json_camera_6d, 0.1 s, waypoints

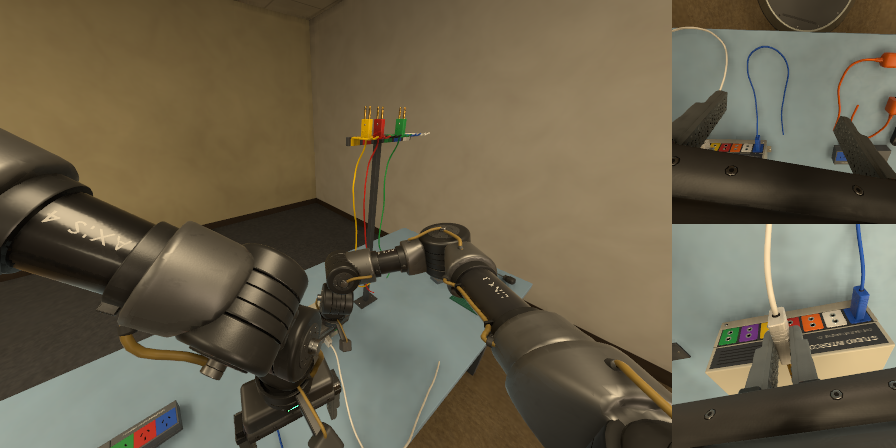R -34 340 679, -17 76 63, -77 29 -56, 13. L -62 308 337, 0 90 44, -90 19 -39, 110. Base. Head -25 26. Camera 755, 0 -90 -44
{"right": {"position": [-0.034, 0.340, 0.679], "rotation": [0.609, 0.585, -0.536, -0.775, 0.294, -0.560], "gripper": 0.013}, "left": {"position": [-0.062, 0.308, 0.337], "rotation": [0.429, 0.395, -0.813, -0.903, 0.188, -0.386], "gripper": 0.110}, "base": [0.000, 0.000, 0.000], "head": [-0.443, 0.453]}

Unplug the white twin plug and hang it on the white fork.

{"right": {"position": [0.006, 0.263, 0.675], "rotation": [0.604, 0.645, -0.468, -0.765, 0.306, -0.566], "gripper": 0.000}, "left": {"position": [-0.062, 0.308, 0.338], "rotation": [0.429, 0.395, -0.812, -0.903, 0.187, -0.386], "gripper": 0.110}, "base": [0.000, 0.000, 0.000], "head": [-0.444, 0.456]}
